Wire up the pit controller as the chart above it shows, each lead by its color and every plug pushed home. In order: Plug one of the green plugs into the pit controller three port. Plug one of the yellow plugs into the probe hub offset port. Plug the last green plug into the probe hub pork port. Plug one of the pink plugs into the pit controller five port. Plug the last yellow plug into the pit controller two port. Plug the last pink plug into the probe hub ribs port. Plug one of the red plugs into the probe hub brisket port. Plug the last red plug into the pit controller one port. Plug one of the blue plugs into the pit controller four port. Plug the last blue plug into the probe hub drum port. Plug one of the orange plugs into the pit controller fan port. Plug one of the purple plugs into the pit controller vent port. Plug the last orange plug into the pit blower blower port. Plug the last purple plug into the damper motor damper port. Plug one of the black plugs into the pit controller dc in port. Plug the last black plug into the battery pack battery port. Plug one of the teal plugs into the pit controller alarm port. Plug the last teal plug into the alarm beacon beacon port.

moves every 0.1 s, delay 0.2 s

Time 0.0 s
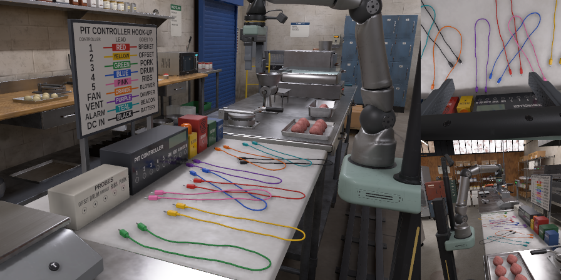C515 R532523556500600500462500408110e621475567

hold
R500502500
R500508500e500508500
R500516500e500517500
R500523500e500521500
R500525500e500520500
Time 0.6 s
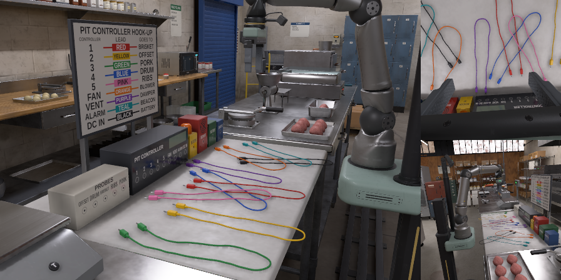C515 R532526556500600500462500408110e621476567

R500523500e500520500
R500521500e500520500
R500519500e500520500
R500518500e500520500
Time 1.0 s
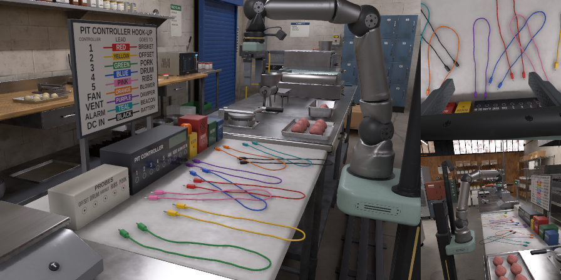C515 R531537556500600500462500408110e621485567

R500518500e500520500
R500515500e500520500
R500508500e499514500
hold
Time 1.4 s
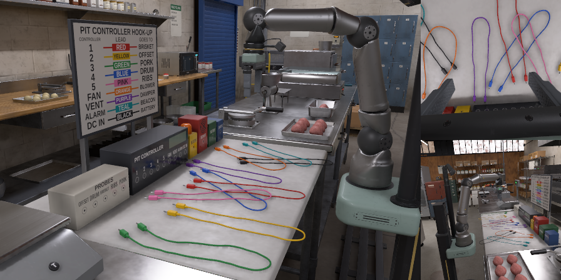C515 R531545556500600500462500408110e621494567

hold
R500501500
hold
hold
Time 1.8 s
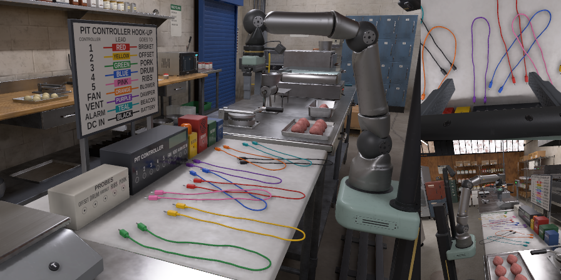C515 R531546556500600500462500408110e621498567

B500500504
B500500512
B500500524
B500500535
B500500545
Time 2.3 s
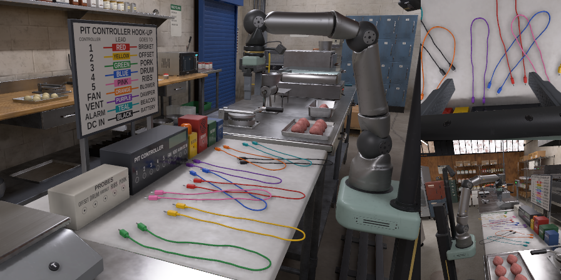C515 R532546554500600500463500407110e621498567

B500500553
B500500561
B500500568
B500500572
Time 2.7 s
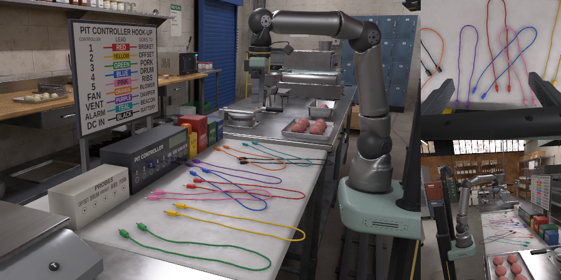C515 R535546538500600500476500403110e621498563

B500500575
B500500576
B500500576
B500500574
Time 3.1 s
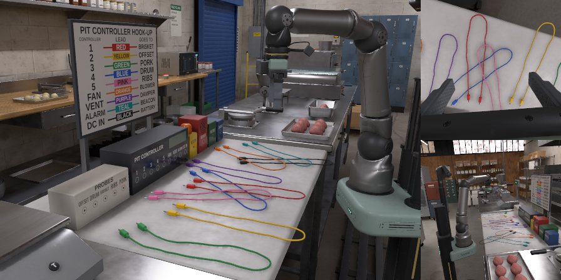C515 R544546513500600500498500400110e623498555

B500500570
B500500564
B500500557
B500500549
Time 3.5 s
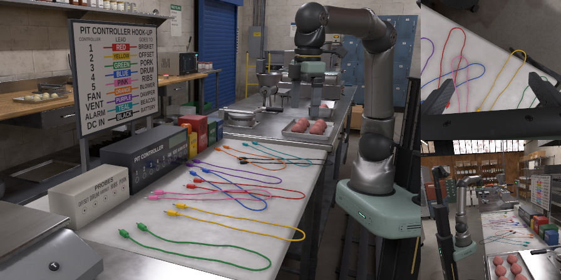C515 R560546489500600500521500402110e627498549

B500500540
B500500530
B500500519
B500500508
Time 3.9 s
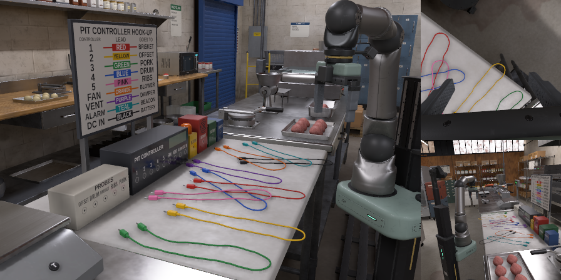C515 R574546475500600500536500407110e631498545

hold
hold
R488506499500501502460 B500500500
R475514497499503505460
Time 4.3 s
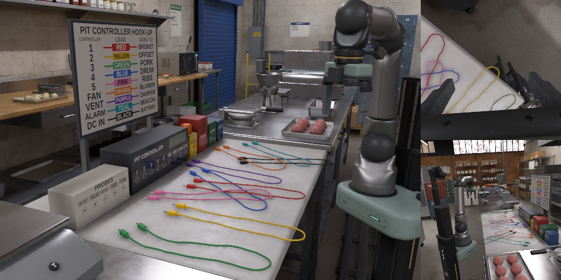C515 R577546473500600500539500408110e632498544

R464520495499505507460
R458523495499506508460
R454525494499506509474
R453525495499506509500
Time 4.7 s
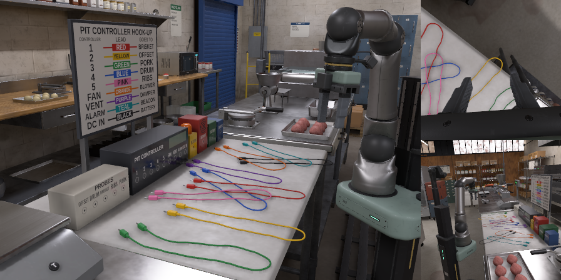C515 R567552472493600499535502406053e629499541

R453524495498506509500
R452524495498506509500
R453525494499505509500
R454525494499506510500
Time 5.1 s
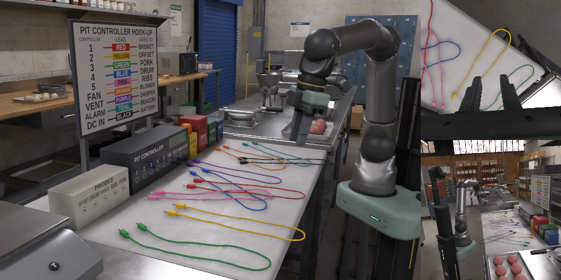C515 R547563469481598499526504403027e622503534

R454524494498506510500
R454524494498506509500
R452524495499506509500
R453524495499506510500
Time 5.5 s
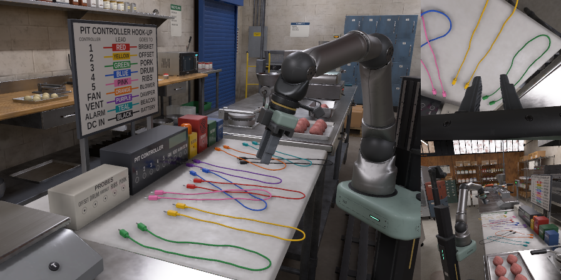C515 R526574467467595500516505402027e614509526

R454524494498505510500
R454524495498505510500
R453524495498506509500
R453524494498506509500
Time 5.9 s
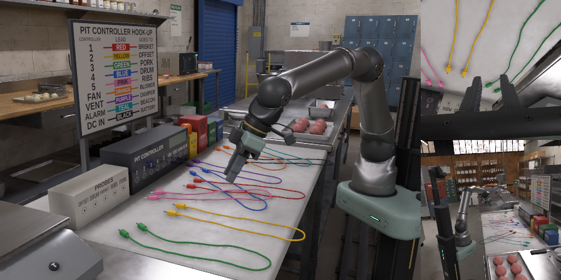C515 R505584465455589501507505400027e604518517

R454525495499506510500
R454524495499506510500
R454523494498506509500
R456523495498505509500
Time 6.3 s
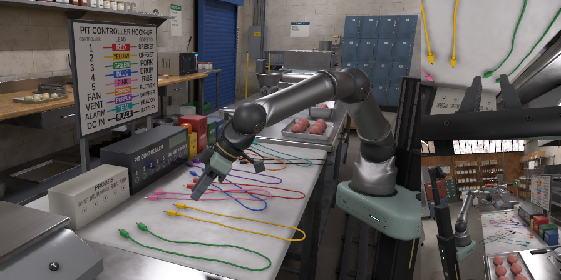C515 R485595463444582505497504400027e593533509

R464519496499504508500
R474513497499503506500
R486506498
hold
